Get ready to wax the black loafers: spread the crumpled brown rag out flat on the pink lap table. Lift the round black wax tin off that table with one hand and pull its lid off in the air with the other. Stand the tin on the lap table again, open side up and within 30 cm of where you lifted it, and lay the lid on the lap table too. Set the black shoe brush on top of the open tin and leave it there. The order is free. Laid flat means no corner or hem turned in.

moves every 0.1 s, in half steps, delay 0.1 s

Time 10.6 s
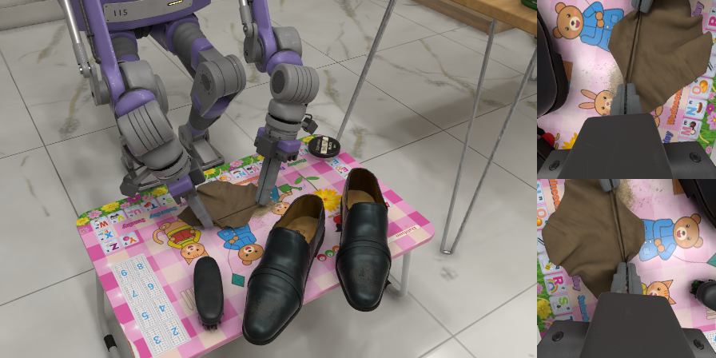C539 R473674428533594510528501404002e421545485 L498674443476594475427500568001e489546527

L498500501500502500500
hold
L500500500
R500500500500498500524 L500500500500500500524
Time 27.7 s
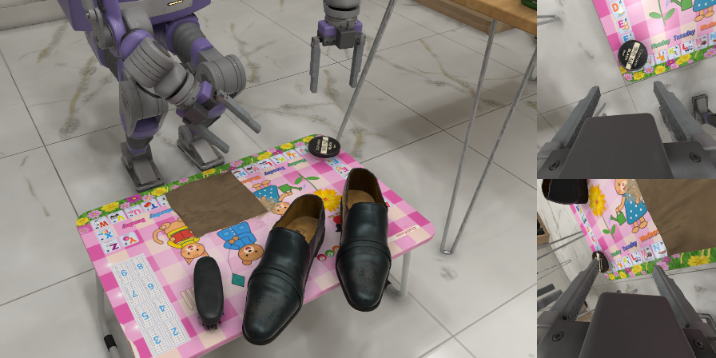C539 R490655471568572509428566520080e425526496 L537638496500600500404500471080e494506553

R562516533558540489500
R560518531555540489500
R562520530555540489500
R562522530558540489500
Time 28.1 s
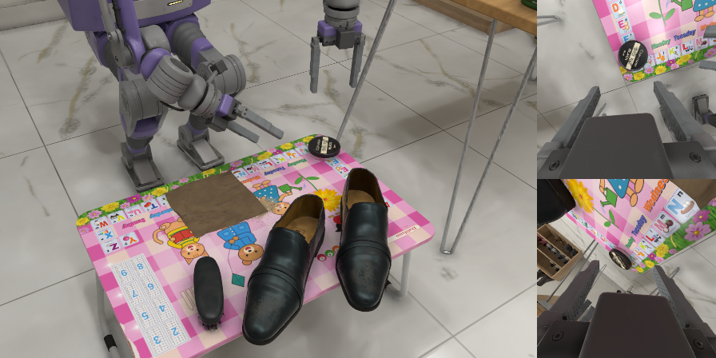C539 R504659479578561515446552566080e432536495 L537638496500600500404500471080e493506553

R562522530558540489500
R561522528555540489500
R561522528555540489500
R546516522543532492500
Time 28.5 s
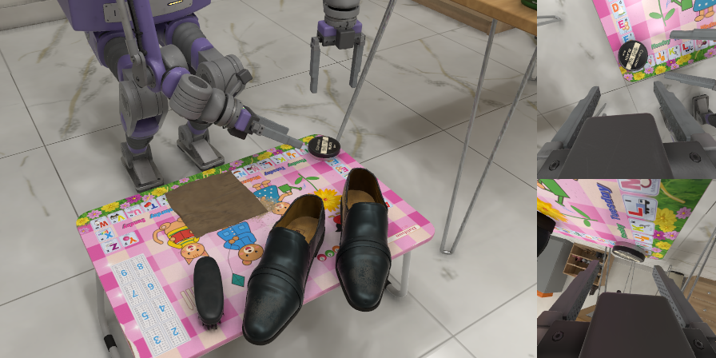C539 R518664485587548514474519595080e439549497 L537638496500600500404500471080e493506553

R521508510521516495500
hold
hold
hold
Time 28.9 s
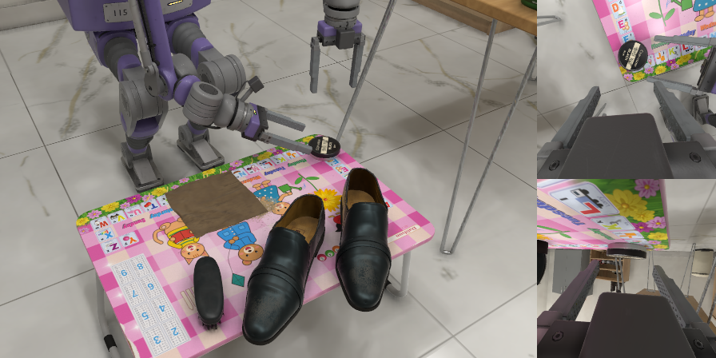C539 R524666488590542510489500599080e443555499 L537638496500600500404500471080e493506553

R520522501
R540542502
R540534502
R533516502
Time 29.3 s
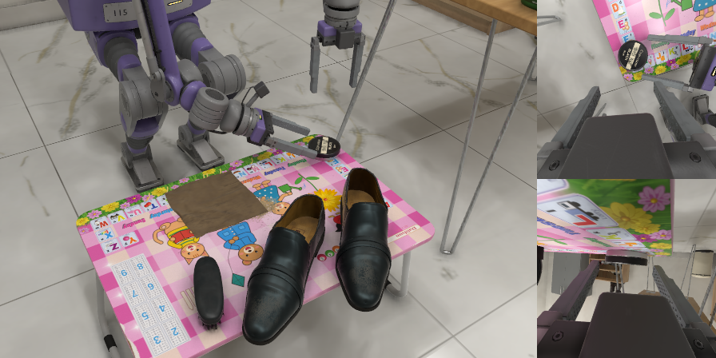C539 R528670489590542510489500599080e444560500 L537638496500600500404500471080e493506553

R532508505
R529504504
R517502500
R506500501
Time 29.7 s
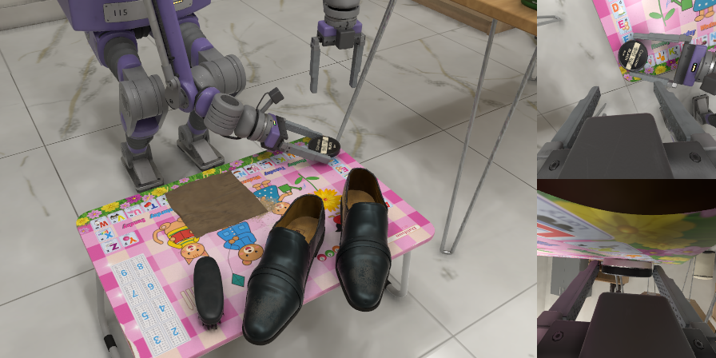C539 R534673489590542510489500599080e447563502 L537638496500600500404500471080e493506553

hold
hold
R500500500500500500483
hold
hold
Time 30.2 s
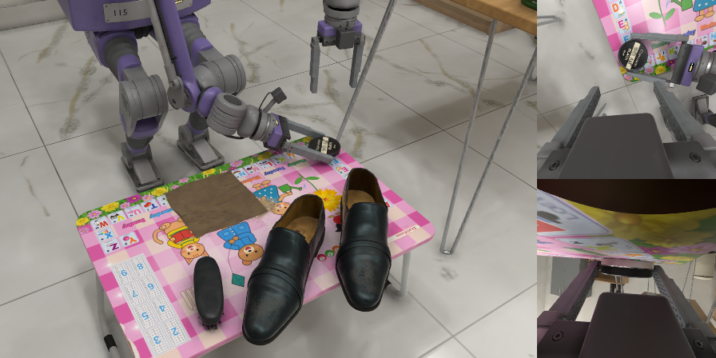C539 R536673489590542510489500599080e447563503 L537638496500600500404500471080e493506553

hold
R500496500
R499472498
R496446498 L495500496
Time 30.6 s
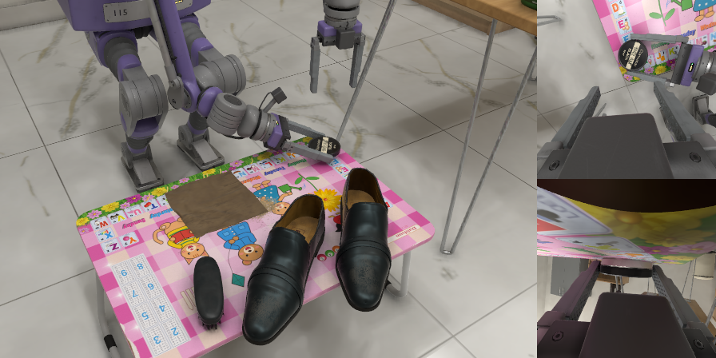C539 R536673489590542510489500599076e447563503 L537638496500600500404500471080e493506553

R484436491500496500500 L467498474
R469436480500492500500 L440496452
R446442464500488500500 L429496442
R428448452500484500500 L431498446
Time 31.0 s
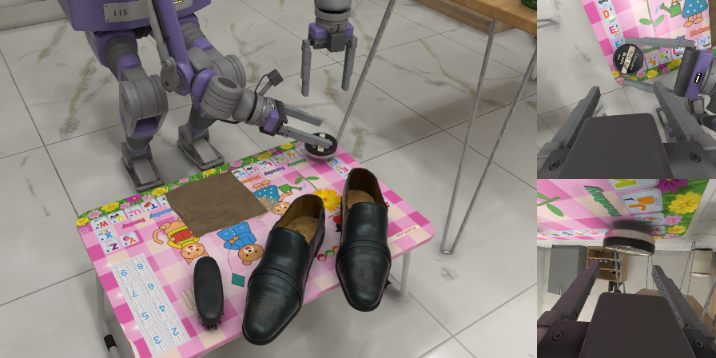C539 R532660487590542513486500599077e444550501 L530638491500600500404500472080e491506551

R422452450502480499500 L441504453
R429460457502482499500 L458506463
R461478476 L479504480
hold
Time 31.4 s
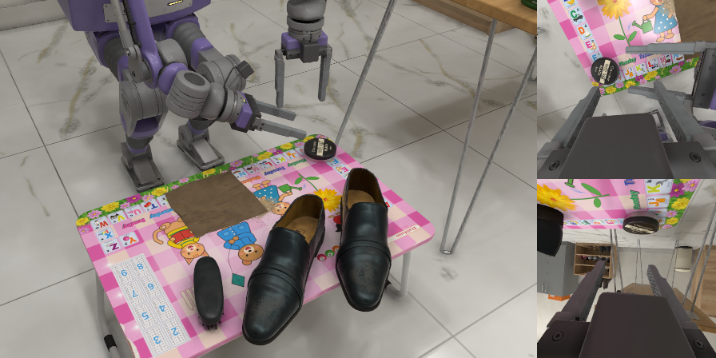C539 R516649477587542524473500596063e433540494 L518638480500600500404500471080e487508547

hold
R507522514500506500517 L535498529
R515544526500512500500 L570494559
R520552532500514500500 L583492571
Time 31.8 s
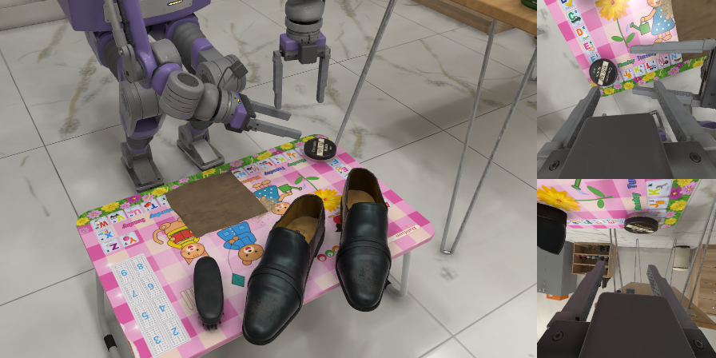C539 R515649476587542524473500596063e433541494 L517638480500600500404500472080e488508548

R519552531500514500500 L576494564
R520550532498514501500 L546496539
R518548529498514501500 L516498513
R510530518500508500500
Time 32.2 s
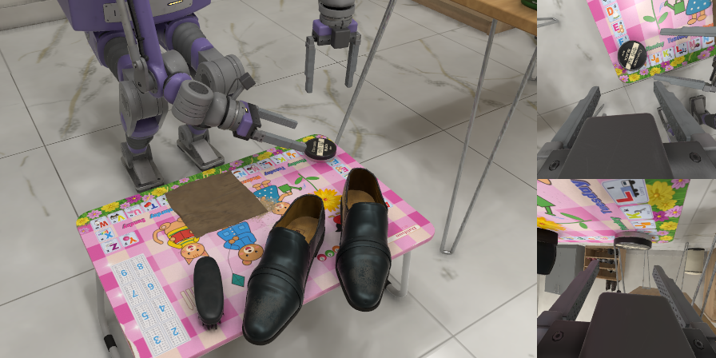C539 R520662484590542514485500599080e439551496 L534637495500600500404500471080e492505553

hold
hold
R500500500
R503504501
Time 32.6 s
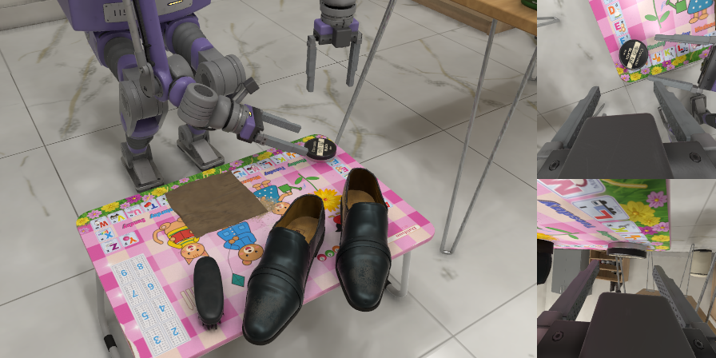C539 R521666486590542511488500599080e441555497 L535637495500600500404500471080e492505553

R521522502
R539540504
R542536505
R537518504
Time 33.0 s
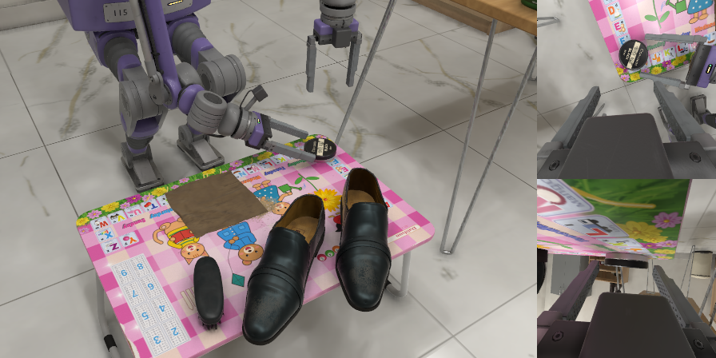C539 R527671487590542511488500599080e443559499 L535637495500600500404500471080e492505553

R534506503
R531504503
R518502502
R507500500
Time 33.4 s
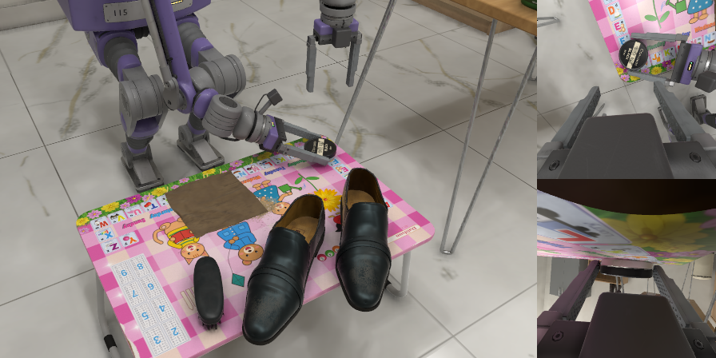C539 R534673488590542511488500599080e446563501 L535637495500600500404500471080e492505553

hold
hold
R498500501500500500482
hold
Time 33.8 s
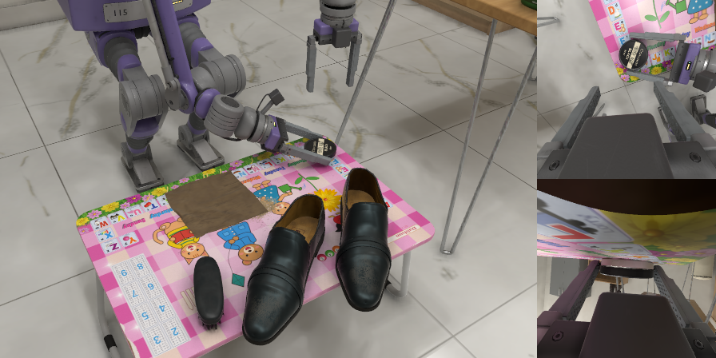C539 R534673488590542511488500599080e446563502 L535637495500600500404500471080e492505553

hold
hold
R499496498
R496474498
R491452497 L495500496
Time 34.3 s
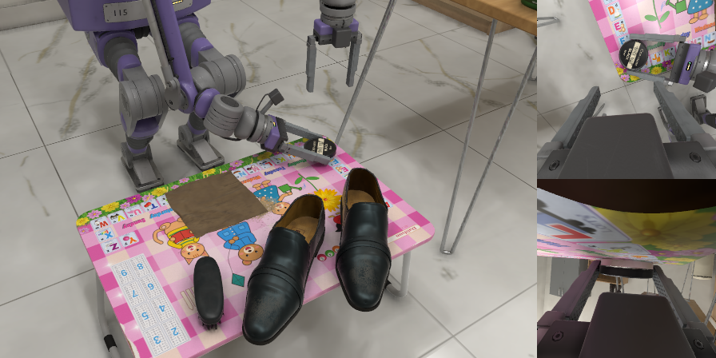C539 R534673488590542511488500599076e446563502 L535637495500600500404500471080e492505553

R480442492500498500500 L470500477
R467440484500494500500 L445500455
R454442471500488500500 L435502445
R440444462500482500500 L438504448
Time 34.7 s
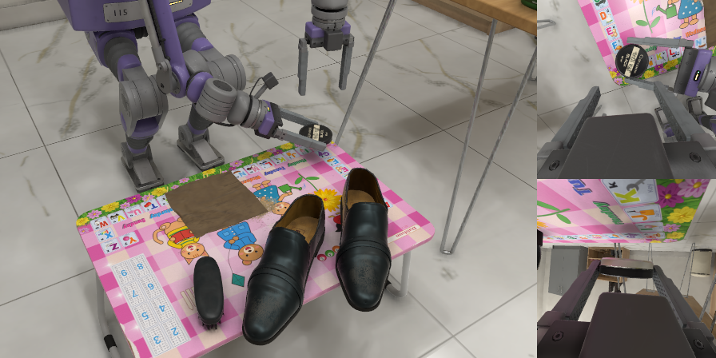C539 R530661486590543512486500599076e443551500 L528637490500600500404500471080e490506552

R433446456502480499500 L448508456
R437450458502482499500 L457510462
R463470474 L459510465
R487490492499496498500 L463510467
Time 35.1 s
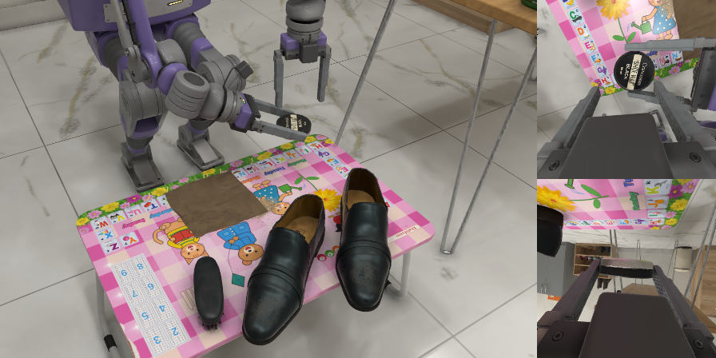C539 R516649477587543525473500596076e433540494 L517639479500600500404500471080e487508547

L478508479
R500500500500500500500
L500500500
hold
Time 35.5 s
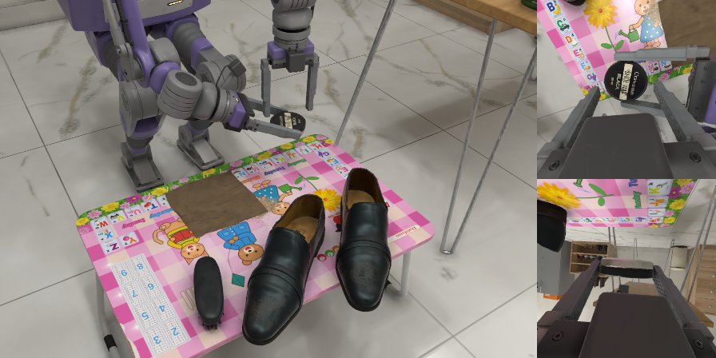C539 R514648476587542526471500596076e431539493 L512640475500600500404500471080e485510544

L500502500
L501518502
L501534502
L503536501
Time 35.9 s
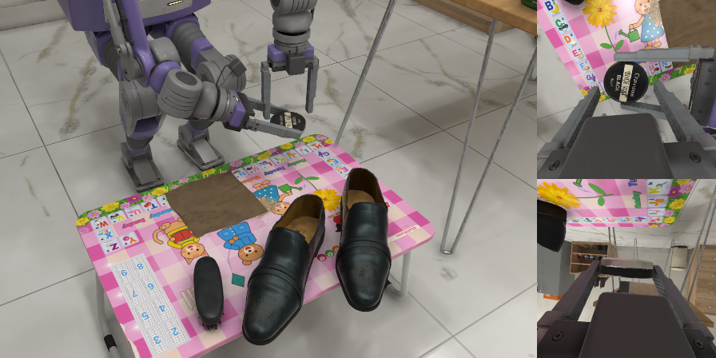C539 R515648476587542526471500596076e431539494 L512643475500600500404500471080e485511544

L501528502
L500514500
hold
hold
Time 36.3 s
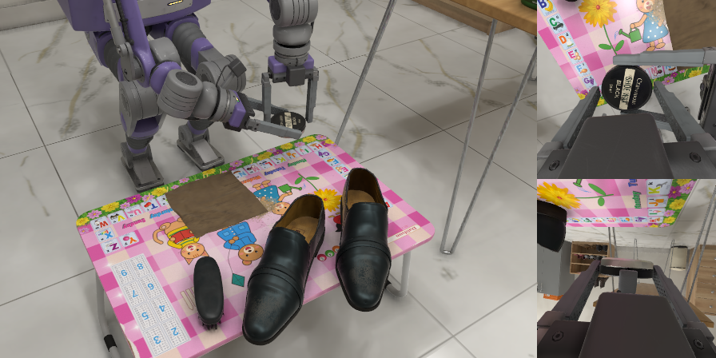C539 R515648476587542526471500596076e431539494 L512648475500600500404500471080e487515541

hold
L500500500500500500483
hold
hold
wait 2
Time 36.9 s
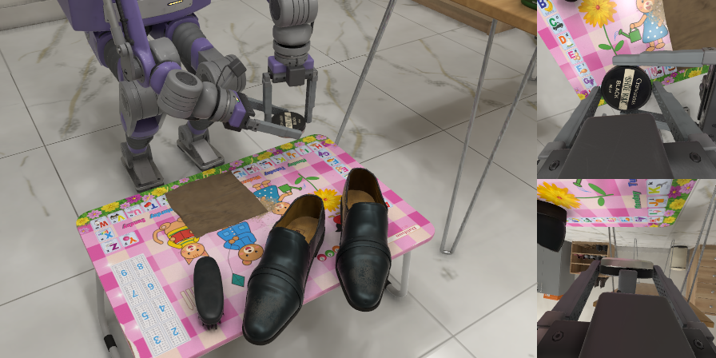C539 R515648476587542526471500596076e431539494 L512648475500600500404500471076e486515541

hold
R500500500500500500510
hold
R500502500503500493500
R499506498506500481500
R498508497508500473500
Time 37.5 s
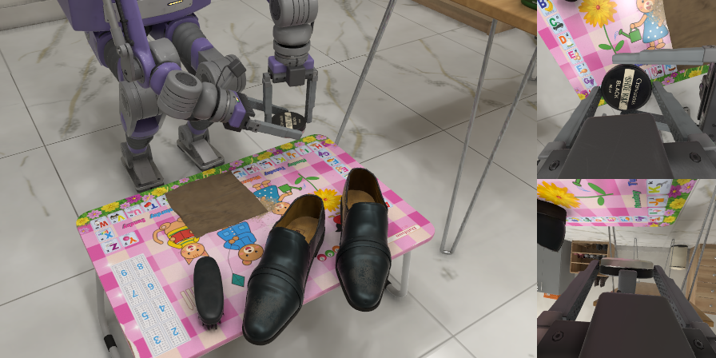C539 R515648476588540526471500596080e431540493 L512648475500600500404500471076e487515541

R497508499508500470500
R496508501508500470500
R496508498510500469500
R496506498507500475500
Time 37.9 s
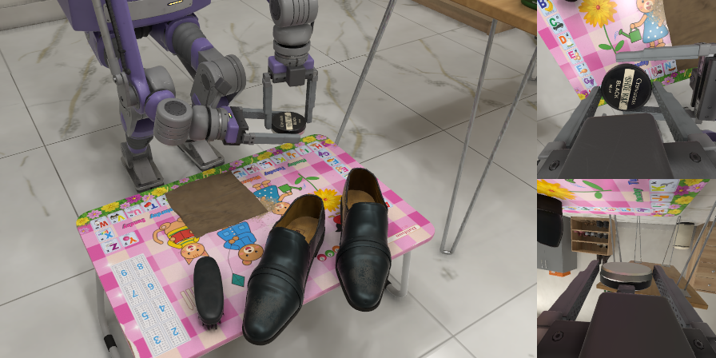C539 R514650476594522528472500596080e431554489 L512648475500600500404500471076e487515541

hold
R500500500501500497500
hold
hold
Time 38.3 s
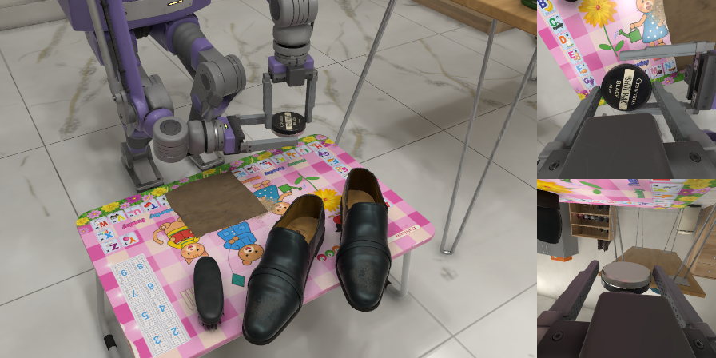C539 R513651475596507528472500596080e431562488 L512648475500600500404500471076e487515541

R501500502500500500480
hold
R500500500
hold
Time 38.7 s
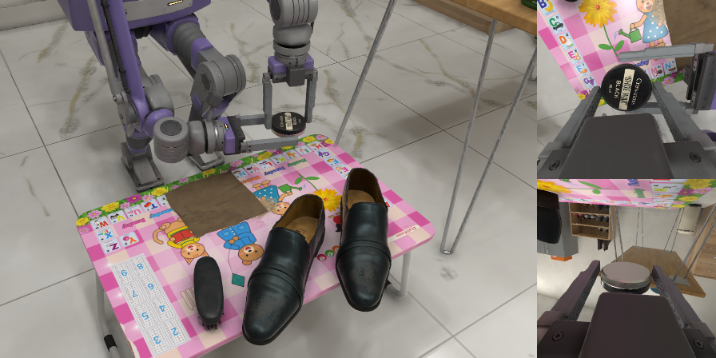C539 R514651475596507528472500596071e431562488 L512648475500600500404500471076e487515541

hold
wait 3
L500492500
L500482500
L498476501
